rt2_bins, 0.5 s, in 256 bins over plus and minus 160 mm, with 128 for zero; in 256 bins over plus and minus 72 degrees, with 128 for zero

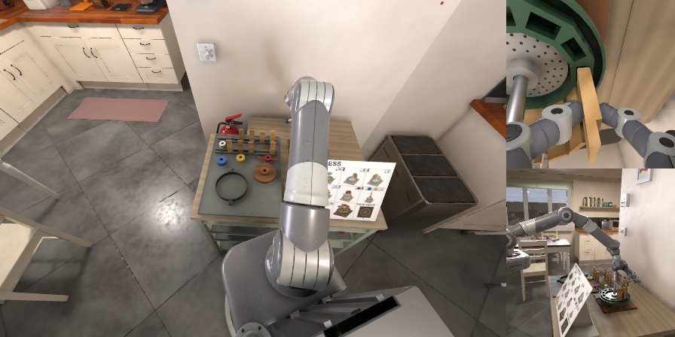R 666 -452 132, -3 -49 -87, 90 -39 19, 10, tips 0 -18 175, 30 95 176, 0 15 177, -30 95 177. Base. Camera 8 132 907, 55 -20 -81, -34 -94 0

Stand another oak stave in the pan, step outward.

0 128 127 118 128 128 128 255 128 128 128 128 128 128 128 128 128 128 128 128 128 128 128
